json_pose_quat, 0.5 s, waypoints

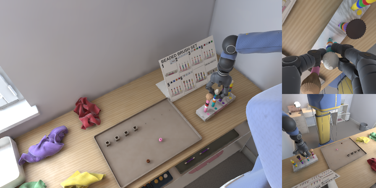R 541 -606 158, 0 1 -100, -88 -47 -1, 5, tips 0 -15 175, 15 14 177, -15 11 176. Base. Camera 133 215 1258, 50 -36 -79, -64 -77 -6
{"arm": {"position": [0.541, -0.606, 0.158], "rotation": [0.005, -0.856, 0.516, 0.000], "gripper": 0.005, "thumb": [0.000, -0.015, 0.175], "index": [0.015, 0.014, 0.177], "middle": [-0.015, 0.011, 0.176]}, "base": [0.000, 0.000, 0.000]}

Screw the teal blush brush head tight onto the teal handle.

{"arm": {"position": [0.540, -0.608, 0.158], "rotation": [0.003, -0.531, 0.848, 0.001], "gripper": 0.000, "thumb": [0.000, 0.008, 0.164], "index": [0.015, -0.005, 0.169], "middle": [-0.015, -0.005, 0.170]}}
